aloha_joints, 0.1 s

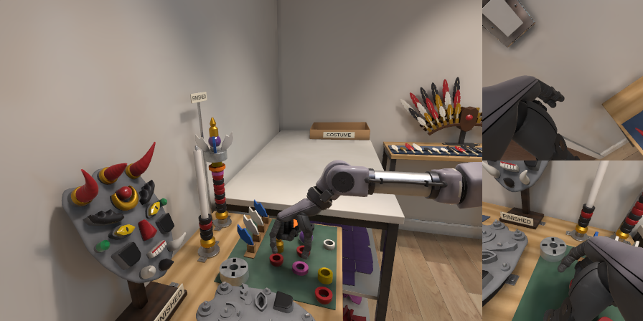R joints -15 15 106 28 -53 17, 404 -279 82, 0 40 -91, 99 -15 -6, 38, tips 15 10 124, 24 83 126, 5 44 74, -11 40 66, -27 38 59. L joints 25 25 92 25 -80 1, 592 424 282, 0 0 -100, -100 0 0, 96, tips 15 12 123, 26 -105 124, 5 -106 125, -16 -106 122, -40 -102 103. Torso joints 650. Base. Camera 307 264 500, 35 -89 -30, -94 -34 -6
[0.438, 0.439, 1.609, 0.437, -1.399, 0.017, 1.00, 0.015, 0.012, 0.123, 0.026, -0.105, 0.124, 0.005, -0.106, 0.125, -0.016, -0.106, 0.122, -0.040, -0.102, 0.103, -0.258, 0.255, 1.855, 0.489, -0.927, 0.291, 0.40, 0.015, 0.010, 0.124, 0.024, 0.083, 0.126, 0.005, 0.044, 0.074, -0.011, 0.040, 0.066, -0.027, 0.038, 0.059, 0.650, 0.000, 0.000, 0.000]

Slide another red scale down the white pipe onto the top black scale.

[0.438, 0.438, 1.609, 0.435, -1.398, 0.017, 1.00, 0.015, 0.012, 0.123, 0.026, -0.105, 0.124, 0.005, -0.106, 0.125, -0.016, -0.106, 0.122, -0.040, -0.102, 0.103, -0.364, 0.286, 1.902, 0.643, -0.914, 0.094, 0.40, 0.015, 0.010, 0.124, 0.024, 0.083, 0.126, 0.005, 0.044, 0.074, -0.012, 0.040, 0.065, -0.027, 0.038, 0.059, 0.650, 0.000, 0.000, 0.000]
